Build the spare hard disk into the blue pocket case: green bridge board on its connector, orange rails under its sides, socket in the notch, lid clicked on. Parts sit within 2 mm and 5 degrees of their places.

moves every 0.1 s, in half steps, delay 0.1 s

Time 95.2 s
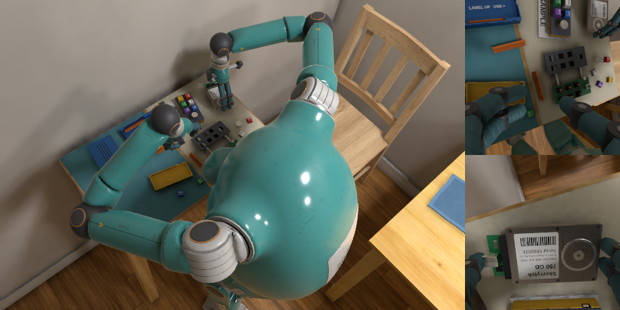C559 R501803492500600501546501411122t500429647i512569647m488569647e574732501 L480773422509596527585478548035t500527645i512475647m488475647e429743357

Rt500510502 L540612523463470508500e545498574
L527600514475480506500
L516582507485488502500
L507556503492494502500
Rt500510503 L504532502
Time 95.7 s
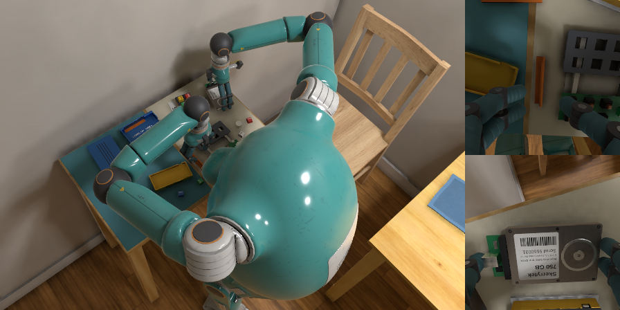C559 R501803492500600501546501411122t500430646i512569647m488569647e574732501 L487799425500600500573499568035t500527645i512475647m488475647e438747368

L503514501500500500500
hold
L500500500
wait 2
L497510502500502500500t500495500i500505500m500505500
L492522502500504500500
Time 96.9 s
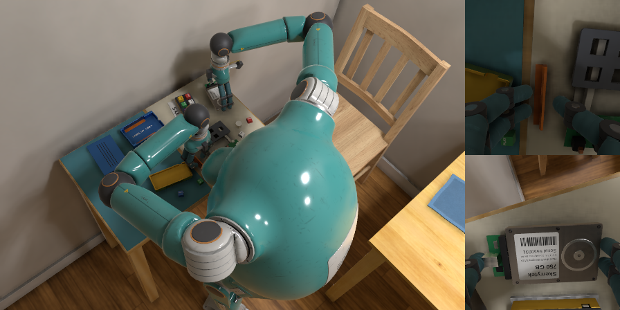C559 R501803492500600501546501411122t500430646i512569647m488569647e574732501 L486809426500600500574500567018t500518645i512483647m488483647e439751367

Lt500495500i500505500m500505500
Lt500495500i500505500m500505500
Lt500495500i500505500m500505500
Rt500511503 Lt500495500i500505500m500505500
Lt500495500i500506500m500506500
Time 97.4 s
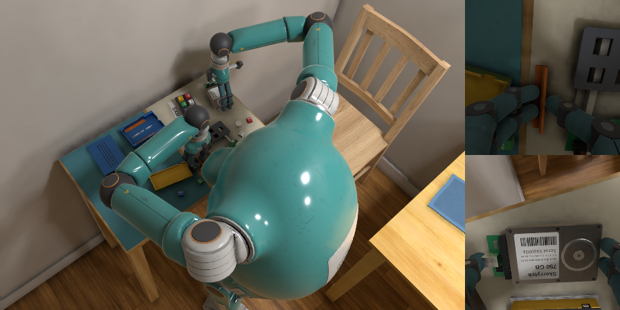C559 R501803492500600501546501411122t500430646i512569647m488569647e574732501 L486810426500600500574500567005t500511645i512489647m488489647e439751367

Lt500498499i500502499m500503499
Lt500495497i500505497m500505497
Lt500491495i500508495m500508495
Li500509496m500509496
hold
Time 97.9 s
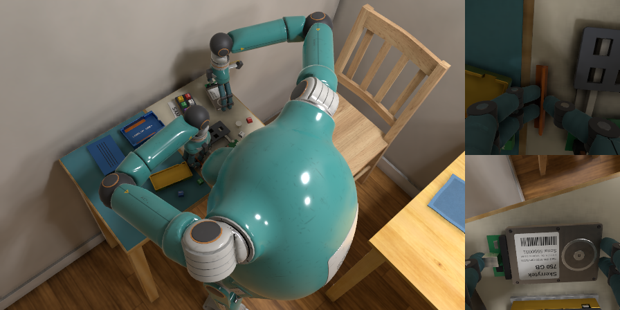C559 R501803492500600501546501411122t500430646i512569647m488569647e574732501 L486809426500600500574500567001t500508644i512490647m488490647e439751367

L500494500
L500484500
L493462504500508500500m500509496
L484438508500516500500
L464426517500530500500
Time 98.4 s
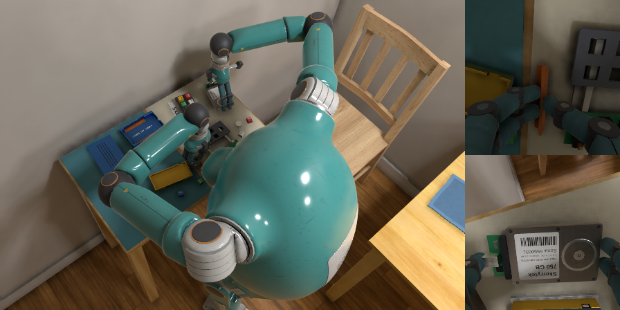C559 R501803492500600501546501411122t500430646i512569647m488569647e574732501 L485803427500600500577500564000t500508644i512491647m488491647e437746368

L442424528502546499500
L427436535502558499500
L421454539500564500500
L418472543500566500500
Rm500492501 L415486545503566501500
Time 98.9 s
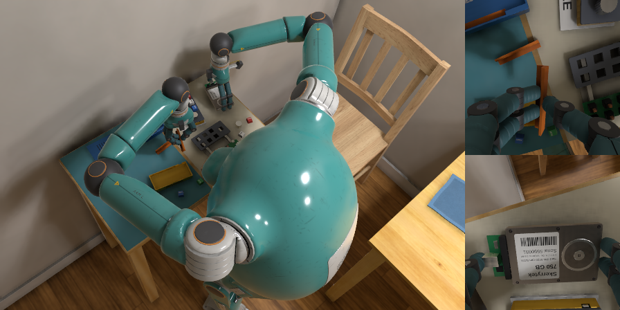C559 R501803492500600501546501411122t500430646i512569647m488569647e574732501 L467787435500600500598500520000t500508644i512491647m488491647e433732369

Ri500493501 L414502543503566501500
L415516542503568501500
L422532541503564501500
Ri500492502m500492502 L427546537501560502500
L443554530501548502500
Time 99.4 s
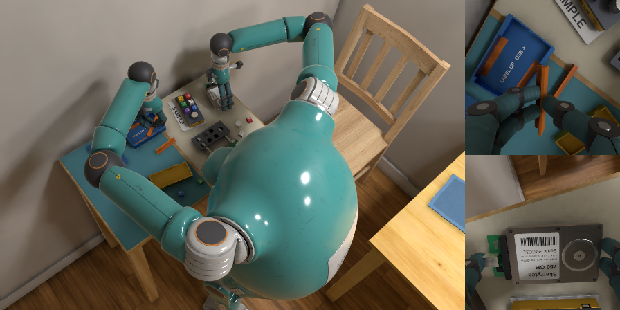C559 R501803492500600501546501411122t500430647i512569646m488569646e574732501 L445791447501600500592499461000t500508644i512491647m488491647e436730373

L460556519503534501500
L478546511503522501500
L490532503501512502500
L497516502
L500506500
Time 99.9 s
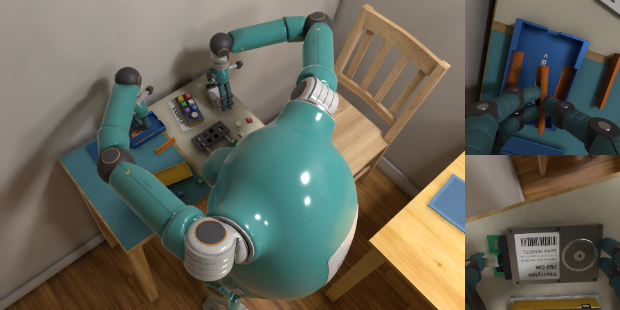C559 R501803492500600501546501411122t500430647i512569646m488569646e574732501 L437802450500600500580500440000t500508644i512491647m488491647e440735376

L500500500
hold
hold
Rt500510502 L497508502500502500500
L492518502499504503500
L494524501
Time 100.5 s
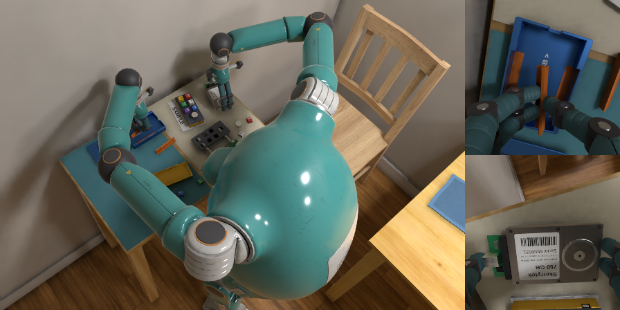C559 R501803492500600501546501411122t500430646i512569646m488569646e574732501 L436804451500600500579500439000t500508644i512491647m488491647e441735377

Rt500510503 L498522501
L500520500
L500514500
L500508500
hold
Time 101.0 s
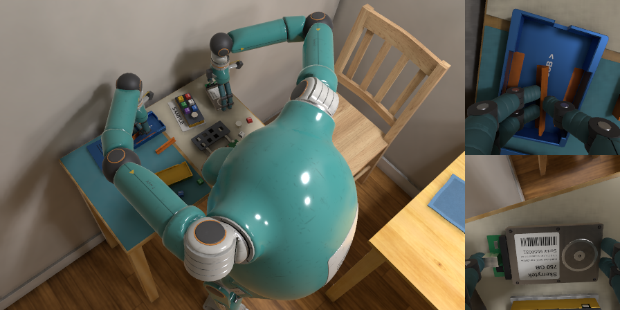C559 R501803492500600501546501411122t500430646i512569646m488569646e574732501 L435808451499600500579501438000t500508644i512491647m488491646e442737378

hold
L497502499499500498500t500496498i500505498m500505498
L496498500497500495500t500499500i500501500m500501500
L498484501491500489500t500501500i500498500m500498500
L502472499488500484500t500502500i500497500m500497500
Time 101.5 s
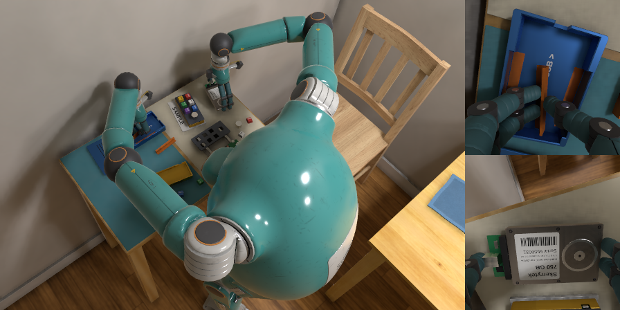C559 R501803491500600501546501411122t500430646i512569646m488569646e574732501 L435807451503600496579496439002t500509645i512490647m488490647e444736380

L509476495486500481500t500504500i500496500m500496500
L514492489486500481500t500508500i500493500m500493500
L517506490488500484500t500516501i500486500m500485500
L514514492492500491500t500522501i500479500m500479500
L514512492t500519501i500481500m500481500
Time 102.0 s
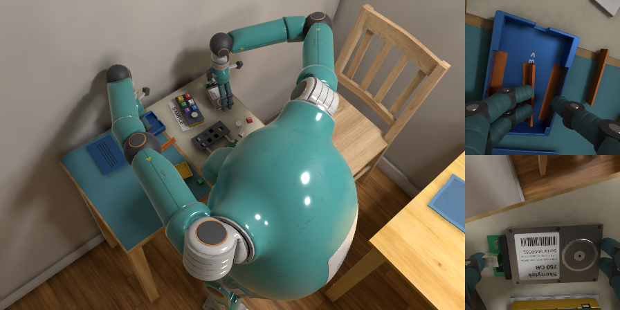C559 R501803492500600501546501411122t500430646i512569646m488569646e574732501 L438805449518597485577477440033t500526646i512476647m488475647e456735389

L513506487t500512500
L514502484
L517500485
L518500487
L516500488
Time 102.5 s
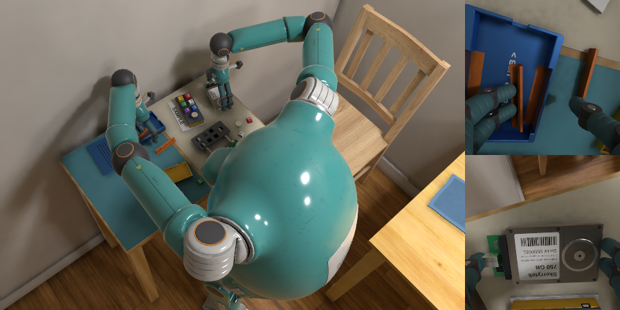C559 R501803492500600501546501411122t500430646i512569646m488569646e574732501 L443806445517597485577477440057t500538646i512464647m488464647e446737381

L512500488
L507500489499502498500
L504500488499512498500
L502500487500520500500
L500500488500522500500
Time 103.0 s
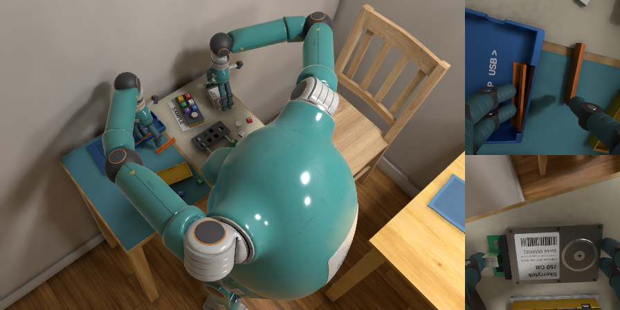C559 R501803492500600501546501411122t500430646i512569646m488569646e574732501 L445806442517597483572477435057t500538646i512463647m488463647e443738378

L499500491500520500500
L500500493500516500500
L501498495500512500500
L500496500
L498492504
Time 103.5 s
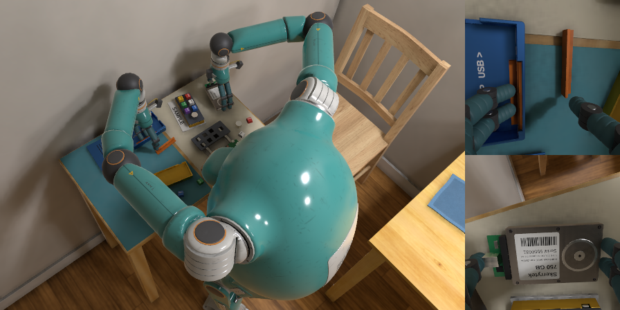C559 R501803492500600501546501411122t500430646i512569646m488569646e574732501 L445806440514597481563476426057t500538646i512463647m488463647e442738377

L498484504504500502500
L498478504507500508500e483496484
L497476502511500510500
L498478501510500508500
L498484501508500505500
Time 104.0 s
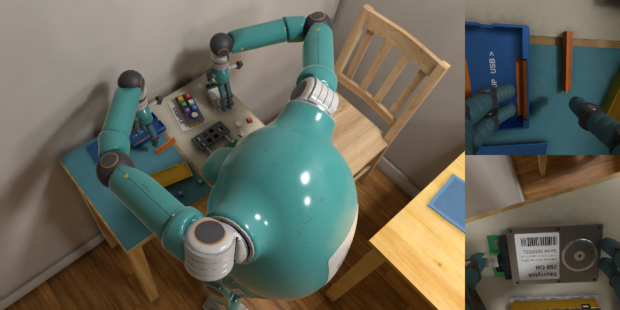C559 R501803491500600501546501411122t500430646i512569646m488569646e574732501 L444800441509599488564485424057t500538646i512463647m488463647e438736374

hold
hold
hold
hold
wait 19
L503496501498492501500t500496500i500504500m500504500
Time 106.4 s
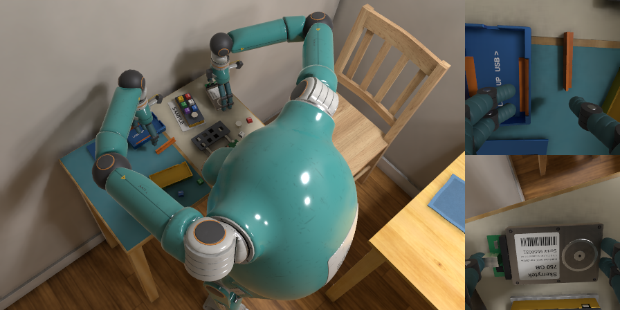C559 R501803492500600501546501411122t500430646i512569646m488569646e574732501 L444800441508599489564487424057t500538646i512463647m488463647e437736373

L504494500499482503500t500489500i500512500m500511500
L509490499499468505500t500496499i500503499m500503499
L511490498497452507500t500498500i500502500m500502500
L511490498495436508500t500499500i500501500m500501500
L512492497495424508500t500493499i500506499m500505499
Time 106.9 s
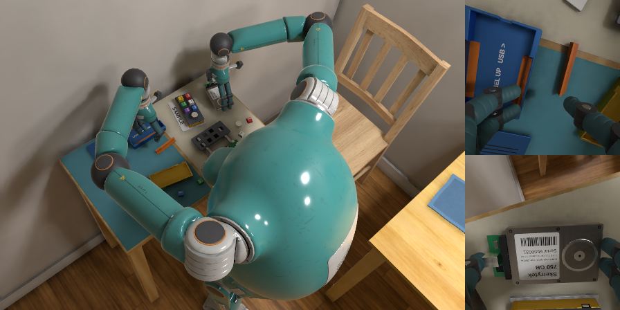C559 R501803492500600501546501411122t500430646i512569646m488569646e574732501 L446798441507599490588490453045t500531645i512469647m488469647e437735372

L513494499496420509500t500497500i500503500m500503500
L513494499496418509500
L513496499497418507500t500495499i500504500m500504500
L511498498497418507500t500499500i500501500m500501500e499512494
L511498498498418508500t500495499i500504499m500504499e500514496
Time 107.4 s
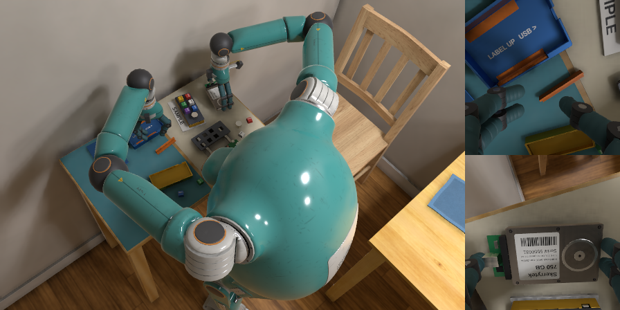C559 R501803492500600501546501411122t500430646i512569646m488569646e574732501 L450796441505600493596497527034t500525645i512474646m488474646e436736371

L513500499497420507500t500502501i500501500m500501500
L511500498497420507500t500502501
L512502497497418507500i500499501
L511502498499418505500
L511504498499418505500
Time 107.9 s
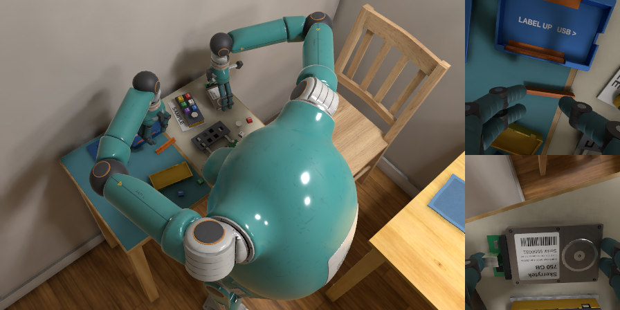C559 R501803492500600501546501411122t500430646i512569646m488569646e574732501 L453796441503600496550502586035t500526646i512474647m488475646e436739370

Rm500491502 L511504498499418505500
L513504499500418504500e505522497
L513506499499418503500
L512510497499420503500
L509510499500422504500
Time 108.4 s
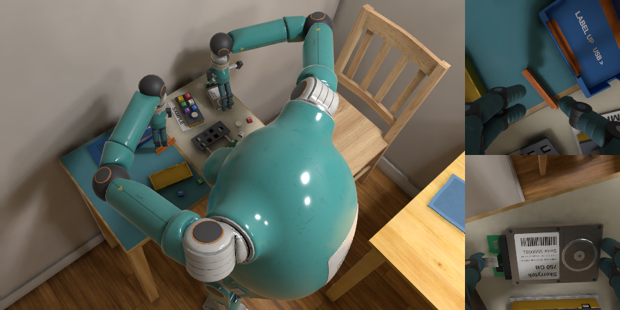C559 R501803492500600501546501411122t500430646i512569646m488569646e574732501 L456798440501600498476502597035t500527646i512474647m488475646e437744369

L511512498499426503500
L511514498501438502500
L509514499501452502500
L506512499500466500500
L503510501500480500500
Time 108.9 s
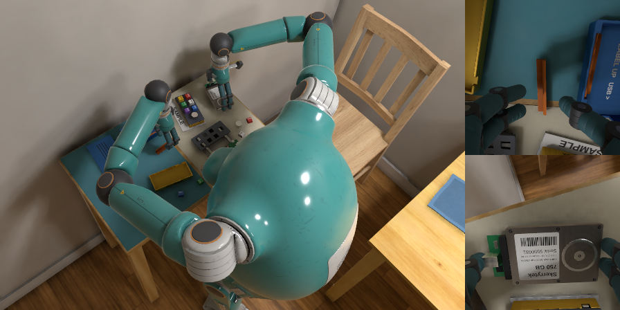C559 R501803492500600501546501411122t500430646i512569646m488569646e574732501 L459802440500600500430500571035t500527646i512474647m488475646e438748368

L503506501500492500500
L502502499500498500500
hold
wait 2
L496504500500502500500t500495500i500506500m500504501
L494510501500504500500
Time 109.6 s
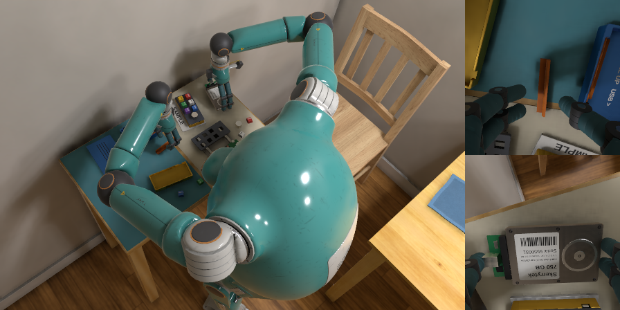C559 R501803492500600501546501411122t500430646i512569646m488569646e574732501 L459802440500600500428500569035t500526646i512475647m488475646e438749368

L494516501t500494500i500506500m500505500
L496520500502502499500t500494500i500506500m500506500
L497520499t500495500i500506500m500506500
L497520499t500495500i500506500m500506500
L500516500t500495500i500506500m500506500
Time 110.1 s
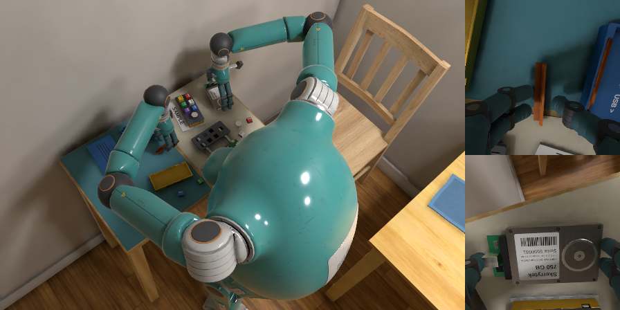C559 R501803492500600501546501411122t500430646i512569646m488569646e574732501 L458807440500600500429500570017t500517646i512484647m488483647e439751367

L500512500t500495500i500506500m500506500
L500506500t500495500i500506500m500506500
Lt500495500i500506500m500506500
Rt500510502 Lt500495500i500506500m500506500
Lt500498499i500503499m500503499
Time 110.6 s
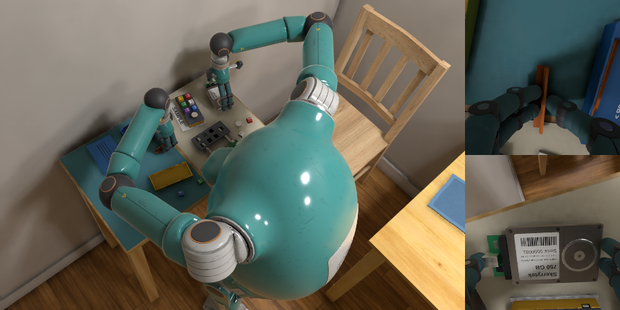C559 R501803492500600501546501411122t500430646i512569646m488569646e574732501 L458809440500600500429500570003t500511646i512491648m488490648e439752367

Lt500494497i500506497m500505497
Rm500491503 Lt500490495i500509495m500508495
Lt500490495i500510495m500509495
L500494500m500509496
Rm500491502 L500484500m500508497
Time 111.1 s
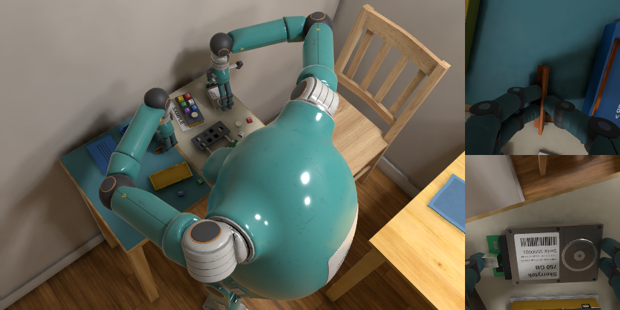C559 R501803492500600501546501411122t500430646i512569646m488569646e574732501 L458809440500600500429500570000t500509645i512491647m488491646e439752367

L493464504
L486446508500498500500
Rt500510503 L467440522500494500500e500466519
L445446536500490500500e506460529
Ri500493502m500492502 L430468547500488500500e512460535
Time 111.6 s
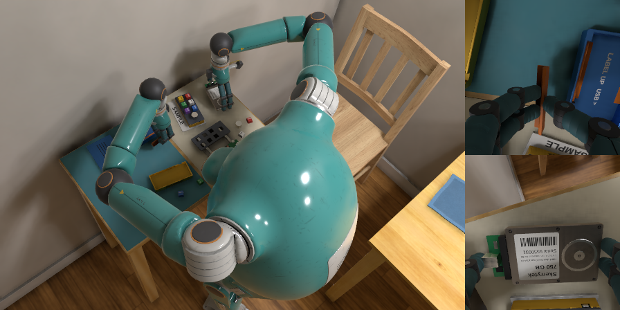C559 R501803492500600501546501411122t500430646i512569646m488569646e574732501 L452797444500600501427500568000t500508644i512491647m488491647e438744370

L427498549500488500500e522468540
L439522542500490500500e528484539
L457532529500492500500
L476536515
L488524507t500492497i500511495
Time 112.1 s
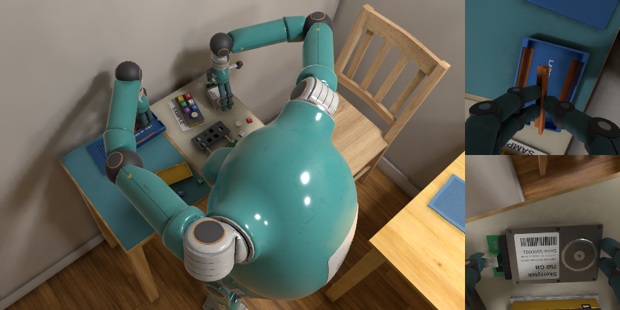C559 R501803492500600501546501411122t500430646i512569646m488569646e574732501 L436800454501600499421501561000t500508644i512491647m488491647e445739380

L497514502
L500506500
L500502500501500502500
hold
L500500500
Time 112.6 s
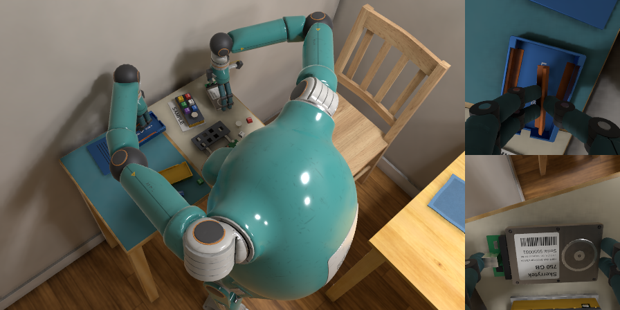C559 R501803492500600501546501411122t500430646i512569646m488569646e574732501 L435802454500600500421500561000t500509645i512491647m488492647e446740380

L500502500
L499510498498498501500
L498520497498498504500
L499524498499498503500
L500522500
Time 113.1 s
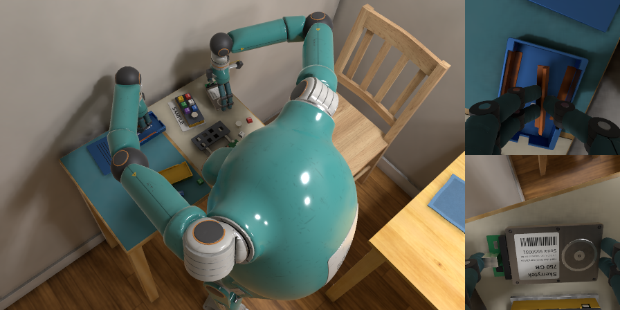C559 R501803492500600501546501411122t500430646i512569646m488569646e574732501 L435806454498600499420499560000t500509645i512491647m488492647e446742380

L502518499
L502514499
hold
hold
Lt500493497m500506498
L500502500503500505500t500496499i500505498m500503499
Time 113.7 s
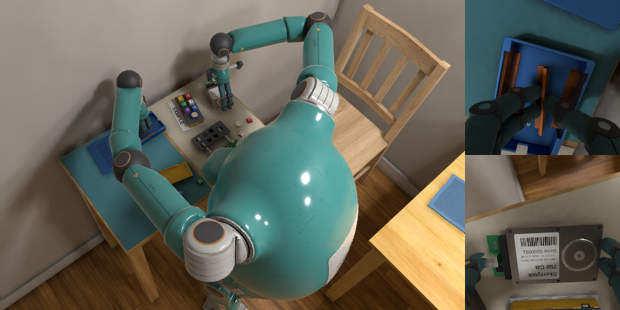C559 R501803491500600501546501411122t500430646i512569646m488569646e574732501 L435808454499600500420499560000t500509645i512491647m488492646e447743380

L500500500506502510500t500501500i500499500m500499500
L502498499511502519500t500502500i500498500m500498500
L502496496517500525500t500503500i500497500m500497500
L502496496520500525500t500504500i500496500m500496500
L501494497519500524500t500508500i500491500m500492500
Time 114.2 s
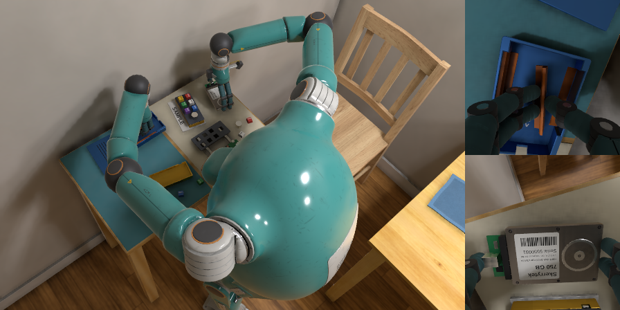C559 R501803492500600501546501411122t500430646i512569646m488569646e574732501 L435807454484598510422481559006t500512645i512489647m488489647e440746372

L498496501516500523500t500507500i500492499
L494498506515500521500t500505500i500495499m500495500
L488500507510500513500
L485500509
L481498511t500501500
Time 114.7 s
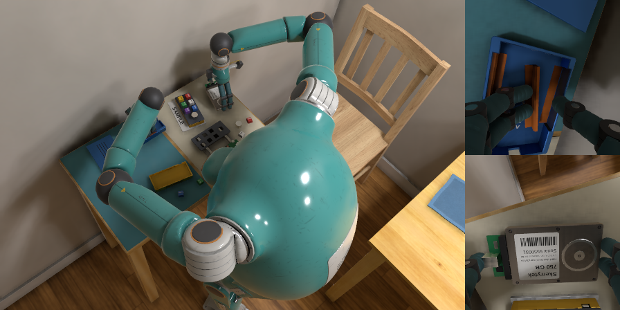C559 R501803492500600501546501411122t500430646i512569646m488569646e574732501 L433807455467592523427460556021t500519645i512481647m488482647e438747368

L485500514
L490500511
L492500510500502500500
L494500509500510500500
L496500509500520500500
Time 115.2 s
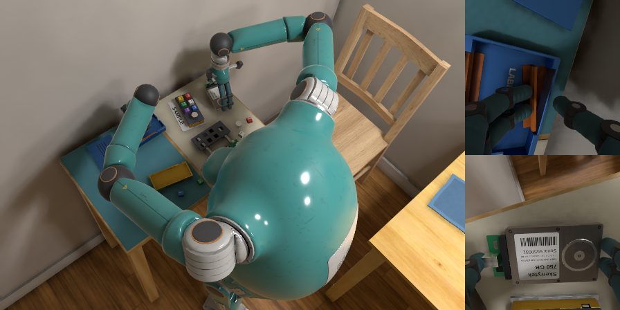C559 R501803492500600501546501411122t500430646i512569646m488569646e574732501 L430806458468592523428461557022t500520645i512481646m488481647e439746370

L495500508500522500500
L497500507500520500500
L497500507500516500500
L496498505500512500500
L500496500
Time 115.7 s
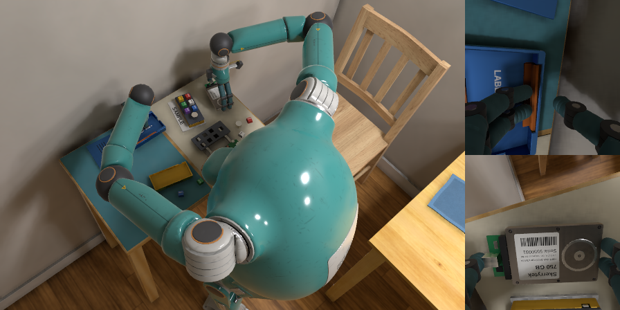C559 R501803492500600501546501411122t500430646i512569646m488569646e574732501 L429807460472592528439461569022t500520645i512481646m488481647e438746369

L502494496
L504486495495500496500
L502476496489500490500
Rm500493502 L502472499484500486500
L503476501482500483500
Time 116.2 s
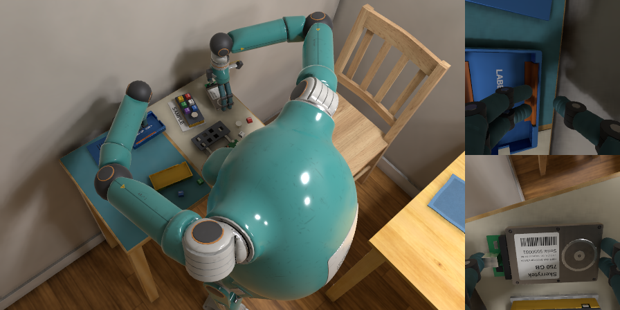C559 R501803492500600501546501411122t500430646i512569646m488569646e574732501 L430802459477595523439468572022t500520645i512481647m488481647e438742372

L503486501488500488500
Rm500492502
L499500498
hold
hold
